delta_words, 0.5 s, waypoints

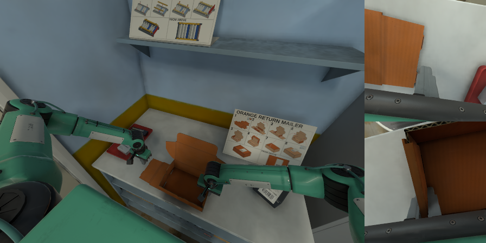R 130 744 285, 0 100 0, -90 0 43, 9. L -230 725 451, 0 100 0, -91 0 42, 0. Base. Camera 766, 0 66 75, 100 0 0

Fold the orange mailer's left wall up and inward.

R down 3 tipaway 0 close 1 L left 5 down 15 near 8 tipaway 0 open 1 B500500500
